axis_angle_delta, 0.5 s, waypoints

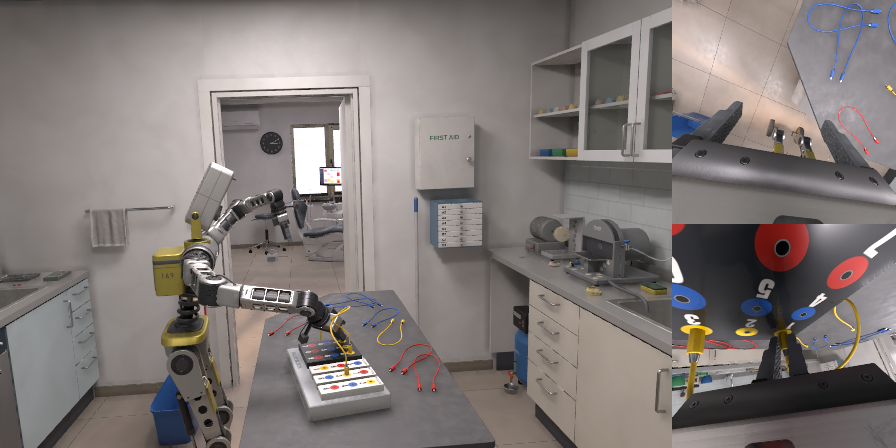R 521 -494 87, 54 45 -71, -64 77 0, 11. L 419 239 288, 24 0 -97, 8 -100 2, 110. Base. Camera 271 -1954 679, 17 97 -15, 98 -17 -4

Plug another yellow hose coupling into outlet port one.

right position: -0.1 0.0 0.5; rotation: 0.15 0.55 0.82 0.3; gripper: 2.3
left position: -0.1 0.1 -0.1; rotation: -0.97 -0.22 0.11 0.6
base: 0.0 0.0 0.0
